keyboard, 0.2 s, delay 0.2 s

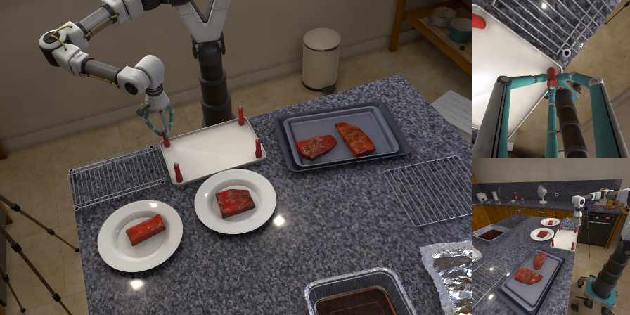R -347 1194 1255, -1 100 1, -43 -2 90, 14, tips 0 -13 198, 12 9 198, -9 7 198. Base. Camera 1258, -5 73 68, 100 7 0

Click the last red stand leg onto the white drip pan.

> r1 w1 x4 thumb 0 -21 8 index 27 17 13 middle -26 15 13
